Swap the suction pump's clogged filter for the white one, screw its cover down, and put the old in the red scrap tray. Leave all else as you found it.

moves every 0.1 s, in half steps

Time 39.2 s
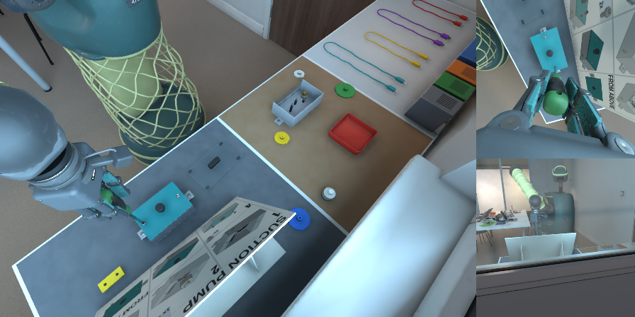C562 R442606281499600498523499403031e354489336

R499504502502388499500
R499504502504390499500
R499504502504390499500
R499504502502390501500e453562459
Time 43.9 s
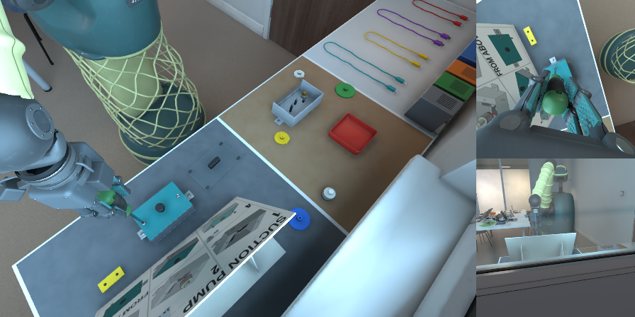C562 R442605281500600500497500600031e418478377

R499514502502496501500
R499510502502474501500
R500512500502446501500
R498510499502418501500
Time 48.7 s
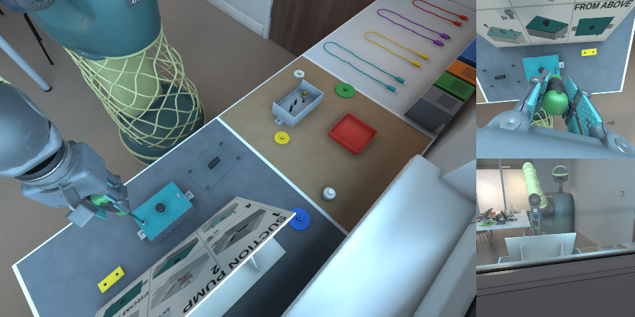C562 R442604281500600500404500473031e377476354

R499500502500550500500
R500498500500526500500
R500498500
hold
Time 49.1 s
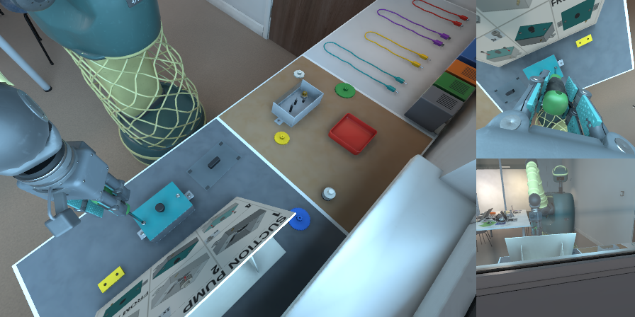C562 R442604281500600500400500497031e382475357

hold
hold
hold
R498504499
R498510499
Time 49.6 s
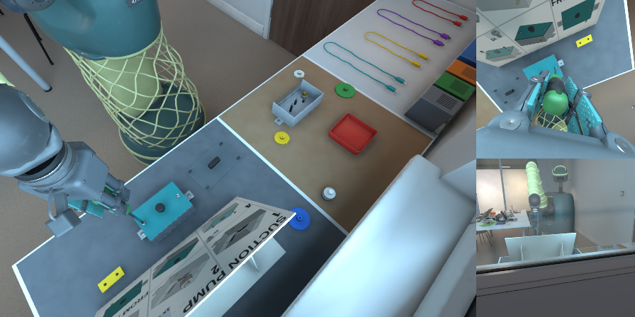C562 R442605281500600500400500497031e382475357

R498514501
R499514502500496500500
R499508502500472500500
R500508500499444502500e458516467
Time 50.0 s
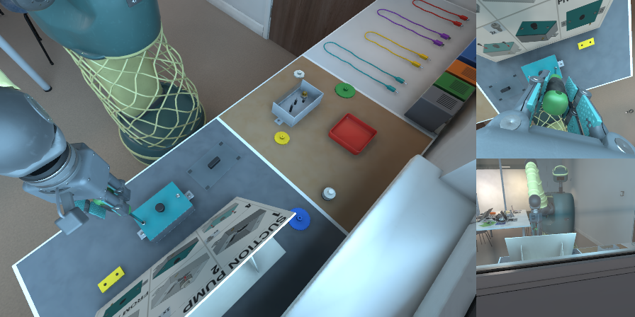C562 R442606281500600499402500483031e381476356

R499508498502420501500e436522454
R499508498502402501500e426530447
R498508499500394500500
R499508502500394500500
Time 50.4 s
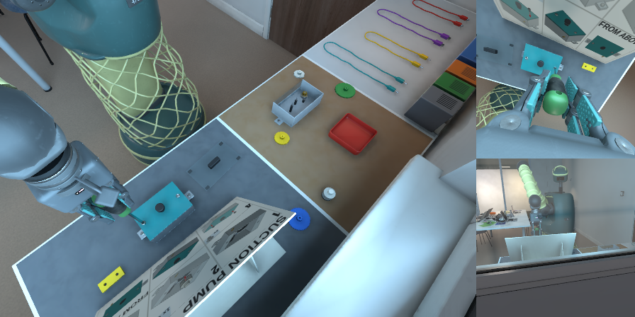C562 R442606281499600499438499422031e367481346

R500506500502394499500
R500506500502392499500e425552441
R500506500502392499500
R500506500502392499500
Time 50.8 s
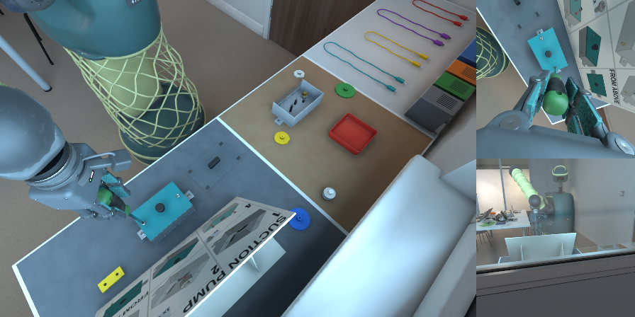C562 R442606281499600499513499401031e353489336

R499506502502392501500e440560449
R501506502502392501500
R499504502504394499500
R499504502504394499500
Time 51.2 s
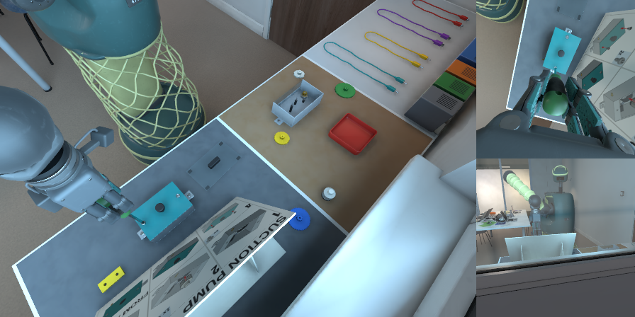C562 R442606281500600499580499440031e342500328

R499504504502392501500e459562463
R499504504502392501500
R499504504502392501500
R499504504501392502500
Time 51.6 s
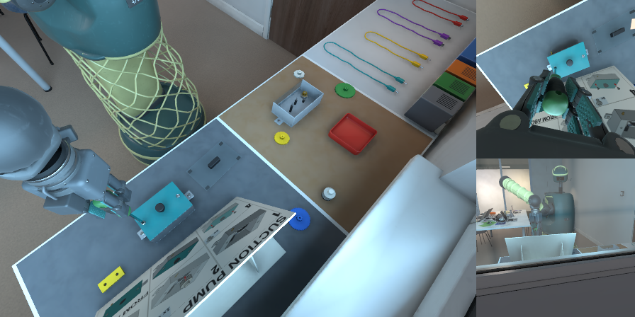C562 R442606282501600499599500516031e335511321

R499504504501392502500e479548473
R499504504501400502500
R498504501502438501500
R498504501502478501500
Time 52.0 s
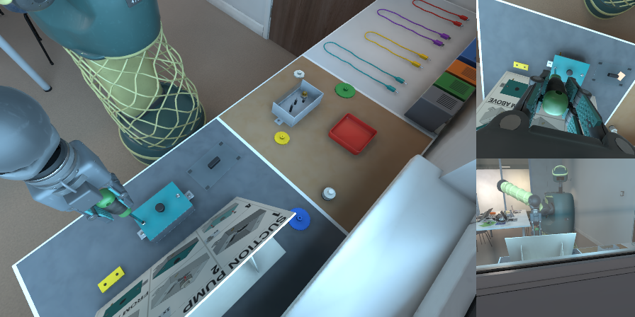C562 R442606282501600499574500567031e331519317

R499504502
hold
hold
R499498502
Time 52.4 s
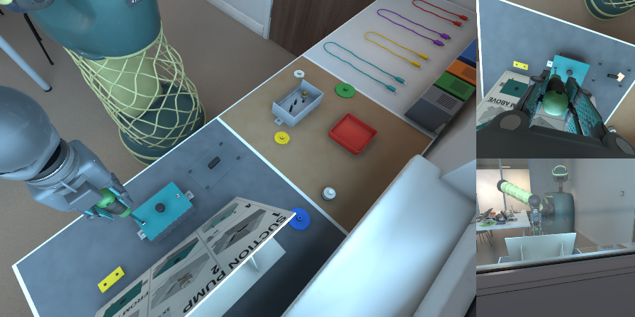C562 R442606282501600499574500567031e331519317

R499492502
R499478502
R501468502501504502500
R505468506499520502500
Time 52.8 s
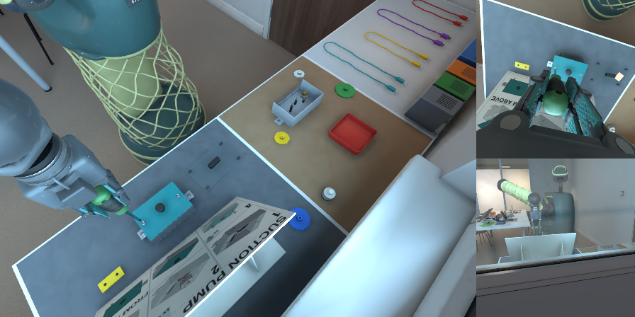C562 R442602282500600500576500565031e331517318

R507476506500538500500e505482510
R510486509500562500500e511476513
R511494512500580500500
R515498515500588500500
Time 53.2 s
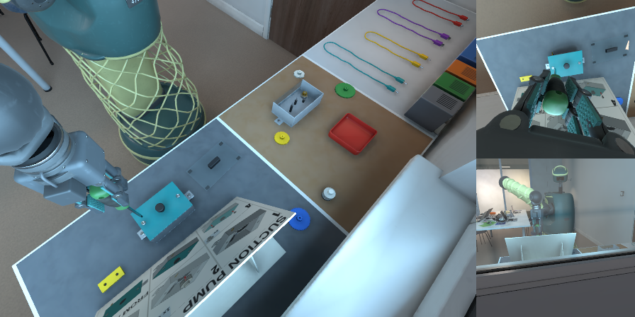C562 R444600284500600500598500520031e334511321

R515498515500592500500
R513498512500592500500e528458525
R513498512500590500500
R513500514500590500500
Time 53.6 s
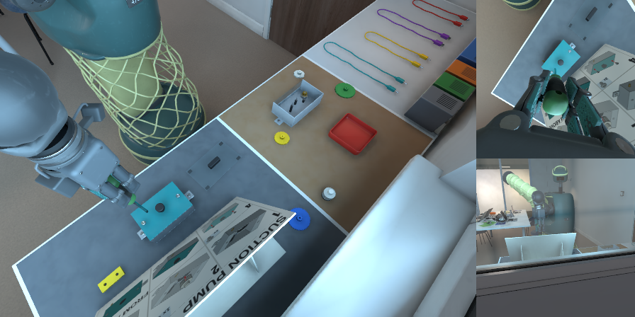C562 R447600286500600500588500453031e341502327

R513498514500592500500
R515496515500594500500e540454534
R515496513498594499500
R513500512500592500500
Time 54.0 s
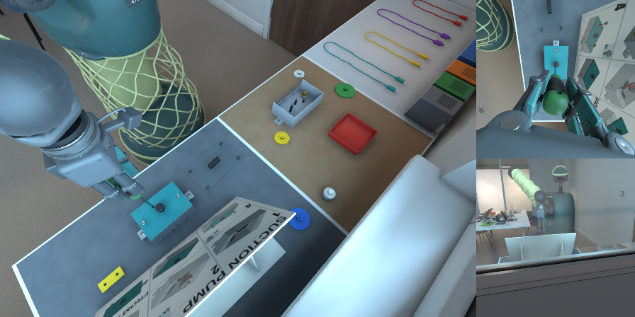C562 R450600289500600500537500407031e351491335

R513498514500590500500
R513498514500590500500
R513498512500592500500e555460547
R513500512500592500500e559464548
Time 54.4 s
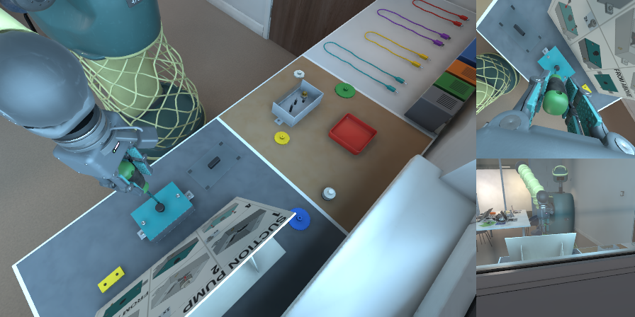C562 R452599292500600500469500405031e363481345

R513500512500592500500e564464552
R513498514500592500500e567468555
R513498514500592500500e569470557
R513500514500592500500e571476558
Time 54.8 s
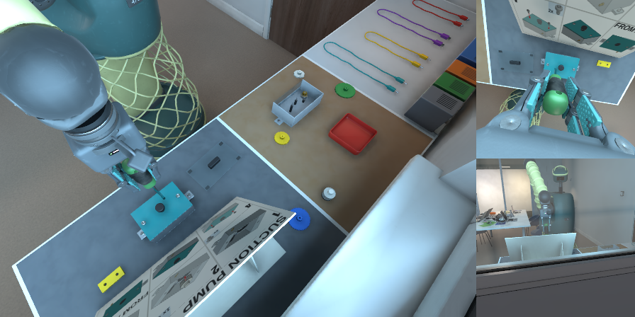C562 R455599294500600500415500447031e378474357

R513500512500590500500e571480556
R513500512500590500500e571484556
R513498512500592500500e573488558
R513500514500592500500e575494559
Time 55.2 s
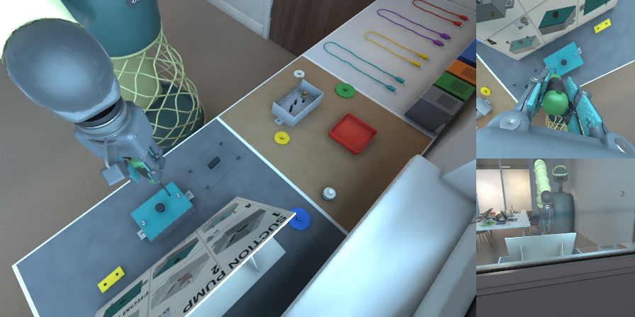C562 R458599297500600500401500514031e394471369

R513500512499590502500e575498559
R511502512499582502500
R512508510500572500500
R507518506500548500500
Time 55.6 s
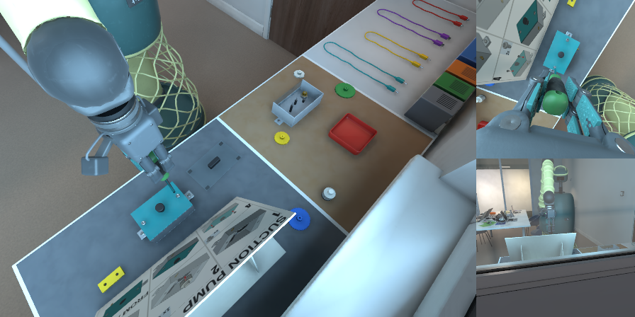C562 R461601299500600500425500566031e408471380

R501524502500524500500
R501520502500510500500
R499512502
R499504502
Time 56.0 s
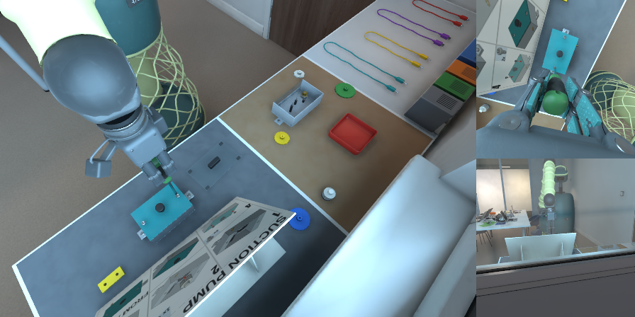C562 R461605299499600500430499571031e413473381

hold
R500500500
hold
hold
hold
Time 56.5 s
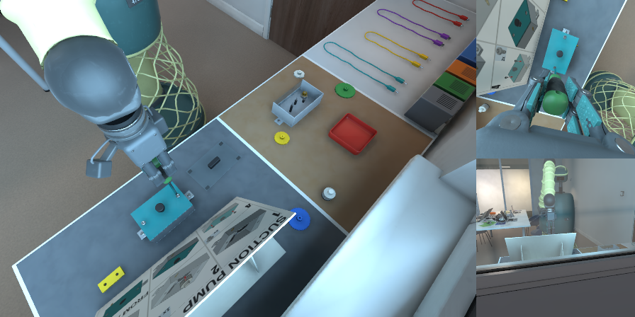C562 R461605299499600500430499571031e413473381

R502502499
R502506499
R502508499
R502506501
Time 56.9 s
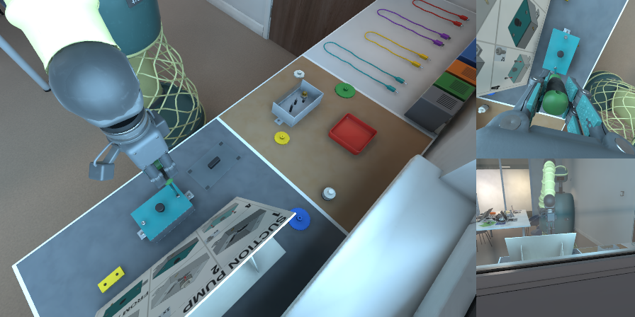C562 R461606299499600501430499571031e413474380

R500508500
R499512502499496498500
R500512500499472498500
R501512498500446500500
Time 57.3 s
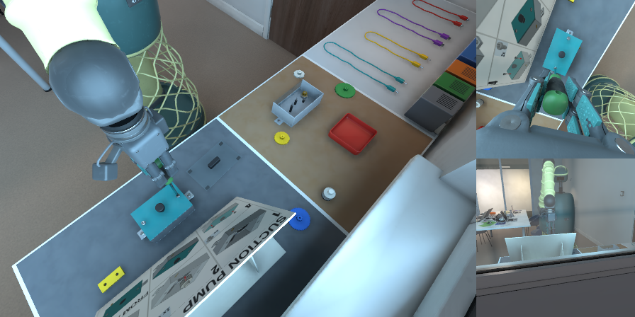C562 R461606299500600500420500560031e412474378

R501512498500422500500
R500512500501406498500
R500512500501400498500e424506432
R501512498501400498500
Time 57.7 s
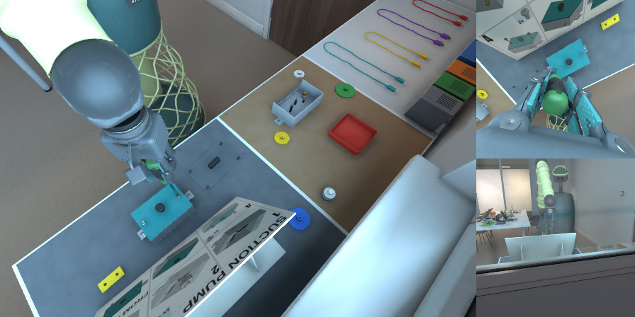C562 R461607299499600499400499496031e400474368

R500512500501398498500
R500510500502398499500
R500510500502400499500
R498510499502400499500
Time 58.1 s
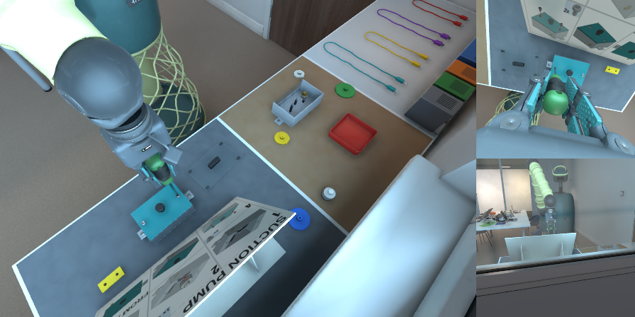C562 R461607299499600499430498429031e386476357

R498510499503398497500e426536426
R500510500502398499500e427542427
R500510500502400499500
R500510500502400499500
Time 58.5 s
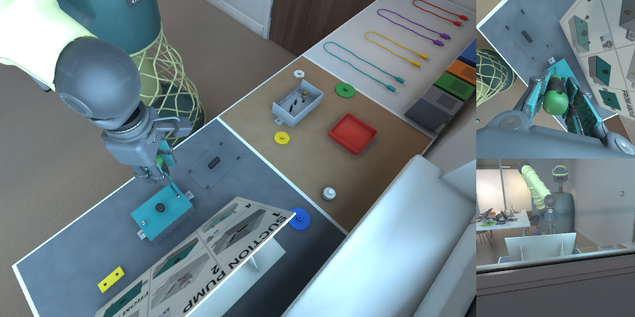C562 R461607299499600499497499400031e372483344

R500510500502398499500
R500510500502398499500
R500508500502398499500e448556443
R499508502502400499500e452558444
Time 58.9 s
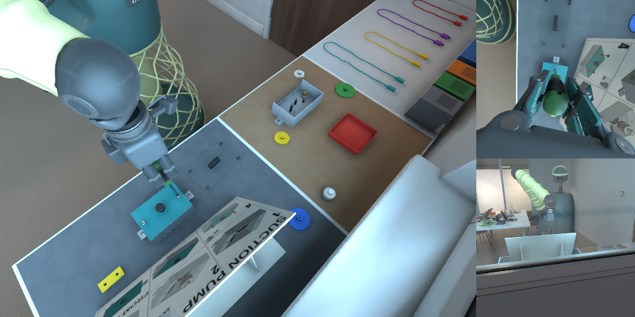C562 R461607299499600499567500426031e362493333

R499508502502400499500e456556450
R499508502502400499500e463554456
R499508502502400499500e466554459
R499508502502406499500e471550464
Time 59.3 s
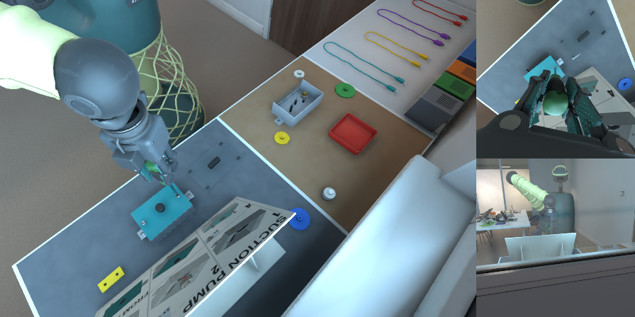C562 R461607299500600499600500491031e354503324

R499508502502440499500e482534476
R499508502502478499500
hold
hold
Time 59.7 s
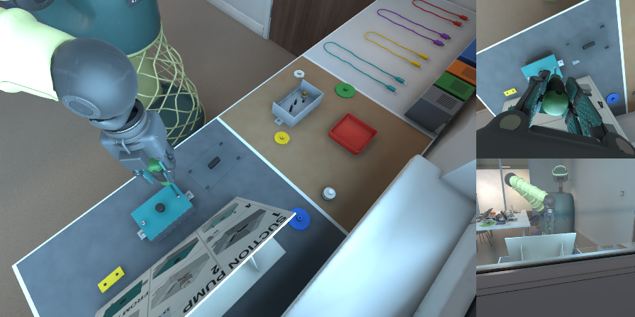C562 R461607299500600499600500508031e352506322

R501500502
R499494502502504501500
R499490502502526501500
R499488502502554499500
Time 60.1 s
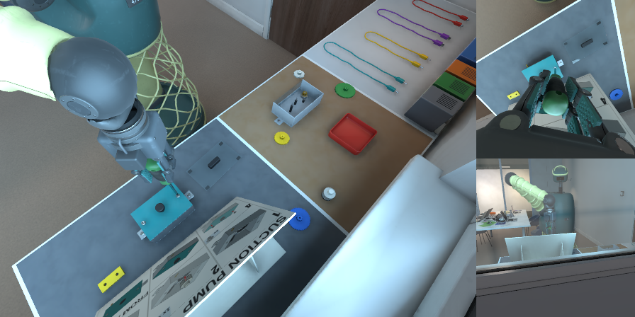C562 R461606299500600500600500495031e352505323

R501490502500584500500e519464526
R500494500500606500500
R500498500500612500500
R500498500500614500500
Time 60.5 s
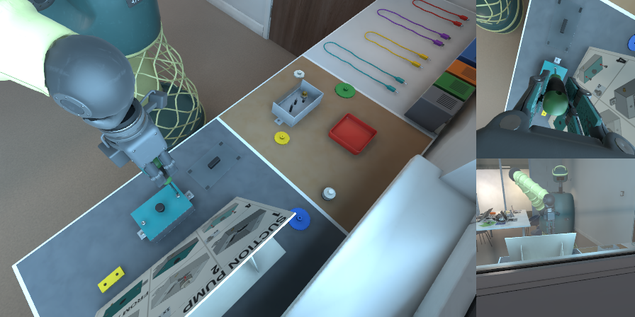C562 R461605299500600500567500426031e357496330

R499498502500616500500e547446553
R499498502499616502500
R499498502499616502500e556450558
R500498500500616500500
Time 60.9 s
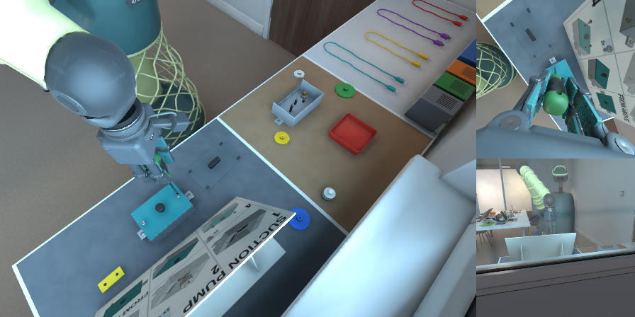C562 R461605299500600500485500401031e369484342

R499500502500614500500
R499500502500614500500
R501500502500616500500
R501498502500616500500e575474565
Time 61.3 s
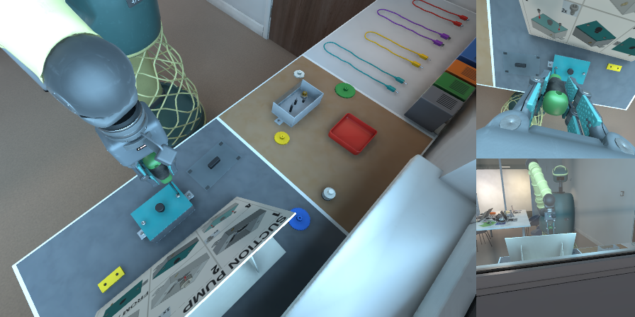C562 R461605299500600500415500448031e384476356

R499498502499614502500
R500500500499616502500
R502500501500616500500e577492564
R501500502500614500500
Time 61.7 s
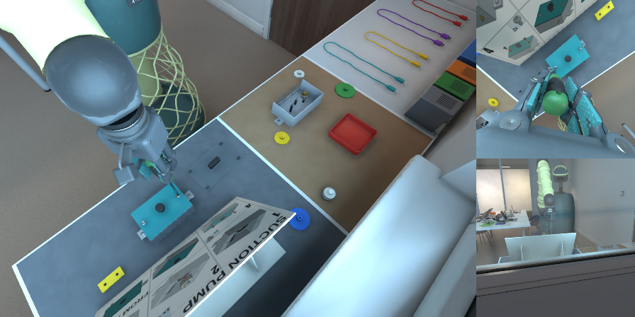C562 R461605299500600500405500532031e401473371

R499500502500614500500
R502500501498614501500
R502500501498612501500e579516558
R502500501500606500500
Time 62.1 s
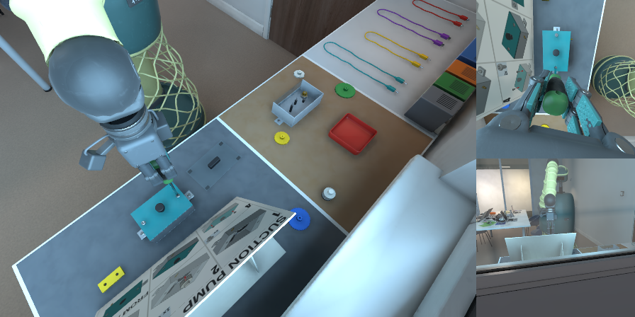C562 R461605299500600500462500593031e418475384

R500500500500582500500
R500500500500554500500
R499500502500528500500
R500498500
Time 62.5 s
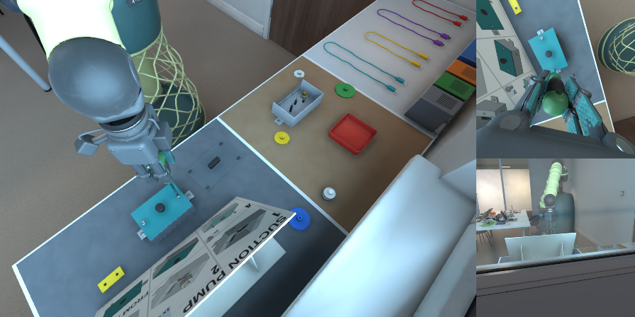C562 R462605299500600500497500600031e427478391

hold
R500498500500500500500
hold
hold
hold
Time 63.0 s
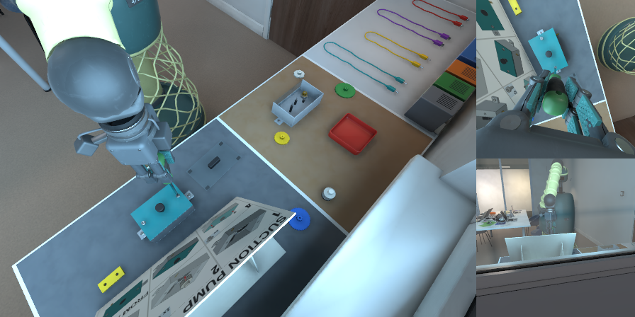C562 R462605299500600500497500600031e427478391

R499504502
R497508503
R498512501
R499514502500496500500
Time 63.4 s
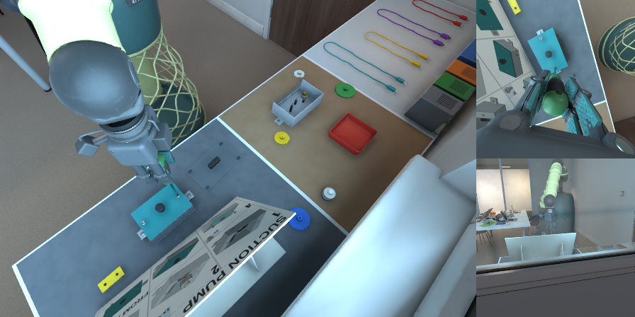C562 R461606299500600500497500600031e427478390

R499514502500472500500
R500514500500444500500
R498514499502418501500
R498514499502400501500
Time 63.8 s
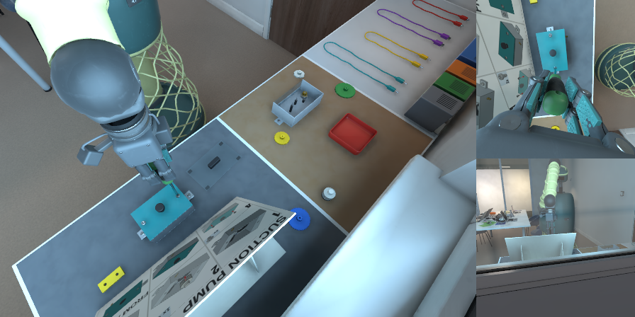C562 R461606299500600500460500592031e420475385

R498514499502392501500
R498512499502390501500
R498512499502390501500e417498426
R498512499502388499500e415504426
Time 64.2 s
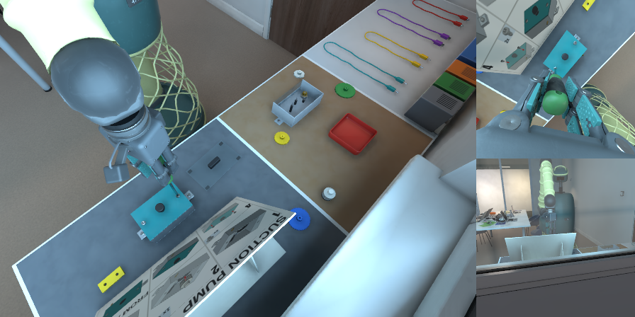C562 R461606299499600499406500534031e404473373

R498512499502390499500e419510427
R500512500502390501500e421516427
R500510500502390501500
R498510499502390499500
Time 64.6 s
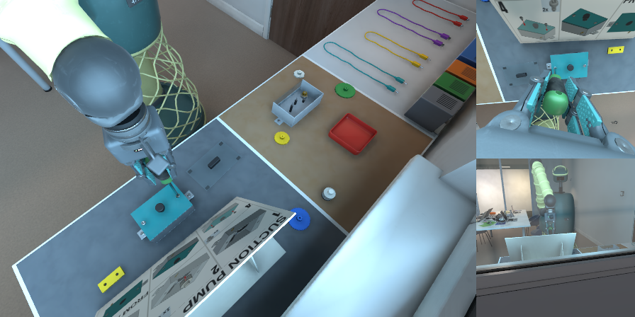C562 R461607299499600499411498454031e389475360

R499510498502390499500
R501510498502390499500
R500510500502390499500
R500510500502390499500e429550427
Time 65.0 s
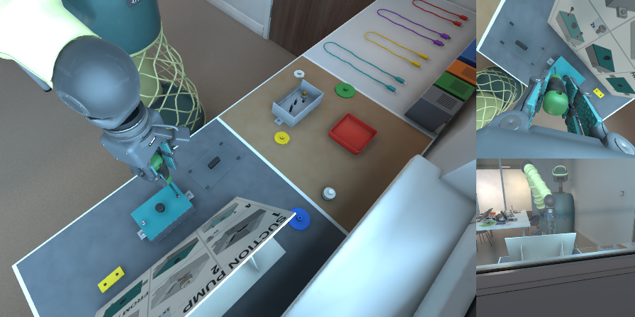C562 R461607299499600499472499404031e374481347

R500508500502388499500e432556426
R502508501504388499500e438558432
R502508501502390499500e445560438
R501508502502390499500e450560444
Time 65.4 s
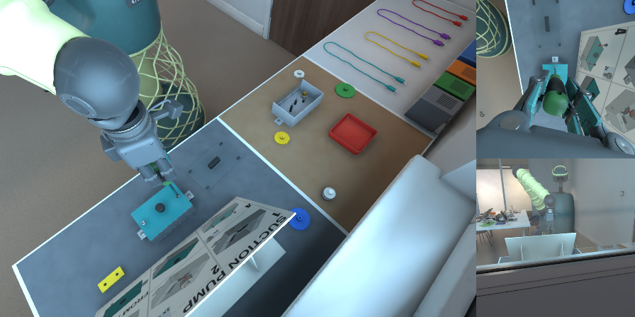C562 R461607299499600499552499415031e362492334

R501508502502390499500e455560447
R499508502502390499500e460558451
R499508502502390499500e463556456
R499508504502398501500e469552462
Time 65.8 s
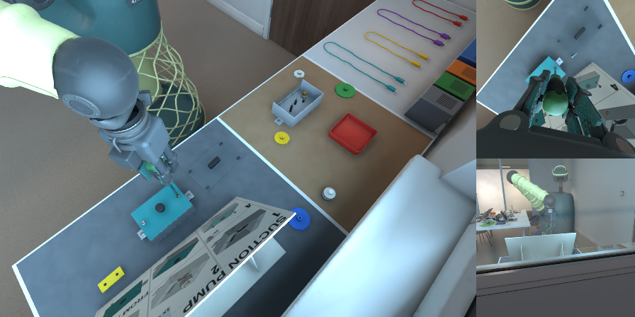C562 R461607299500600499598500480031e354503324

R499508502502436501500
R499508502
R499508502502496499500
hold
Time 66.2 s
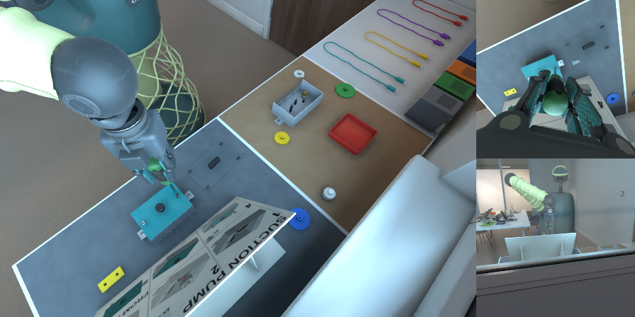C562 R461607299500600499600500508031e351507322

R499506502
R501500502
R501494502502504501500
R501488502502526501500
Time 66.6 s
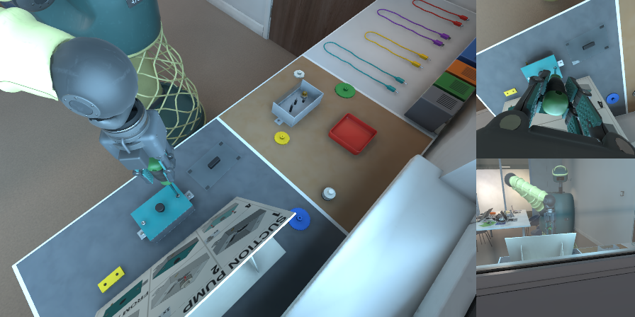C562 R461607299500600499600500507031e351506322

R499486502502554501500
R500492500500582500500e517464526
R500496500500600500500e524458532
R500498500500610500500
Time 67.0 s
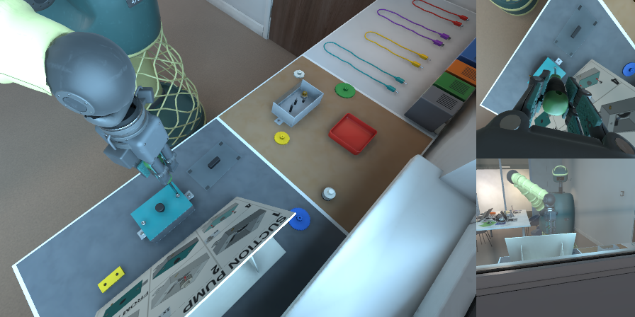C562 R461605299500600500588500452031e355499327

R500498500500614500500
R500498500500616500500e544446550
R500498500500616500500
R498498499500616500500
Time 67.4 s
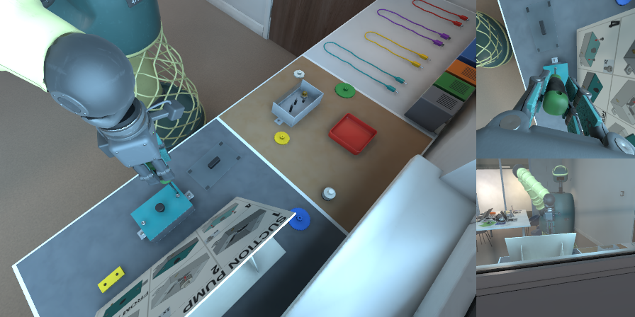C562 R461605299500600500520500402031e365488338

R499498502499616502500e557454560
R499498502499614502500
R499500502500614500500
R499500502500616500500
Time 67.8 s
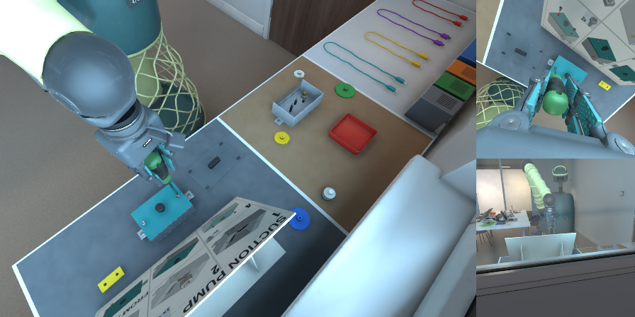C562 R461605299500600500438500422031e378478352

R499500502500616500500
R501498502500614500500e575478565
R499500502500614500500
R499500502499616502500
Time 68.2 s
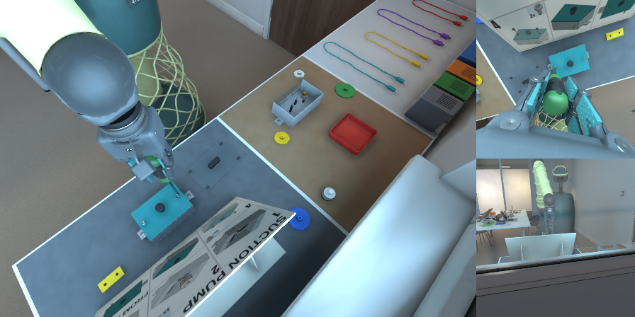C562 R461605299500600500400500497031e395473366

R501500502499616502500e581496565
R504498501500614500500
R500500500500614500500
R500500500500612500500
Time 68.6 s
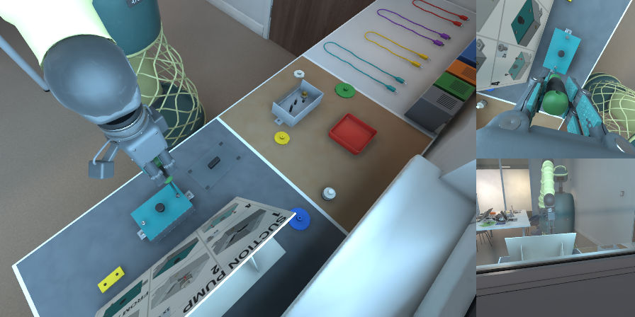C562 R461605299500600501434500575031e412473380

R502500501498606501500
R501500502498584501500
R500500500500558500500
R498500499500532500500
